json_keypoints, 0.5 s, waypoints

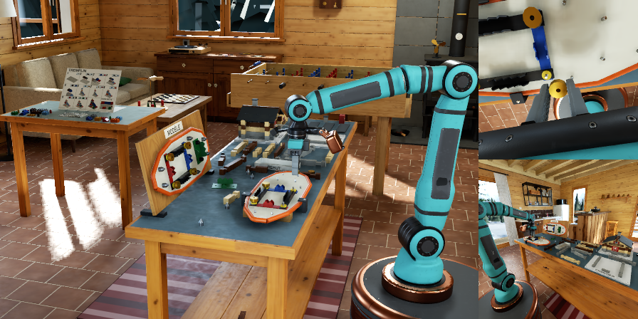R 536 -31 111, 0 -1 -100, -33 -95 1, 27. Base. Camera 965 1904 735, -11 -95 -28, -99 12 0
{"arm": {"points": [535.7, -29.4, 231.2, 543.6, -8.5, 111.1, 528.4, -52.5, 111.4]}, "base": [0.0, 0.0, 0.000]}

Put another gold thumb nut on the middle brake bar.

{"arm": {"points": [547.0, -8.5, 230.0, 549.7, 1.3, 110.0, 545.1, -18.4, 110.0]}, "base": [0.0, -0.1, 0.000]}
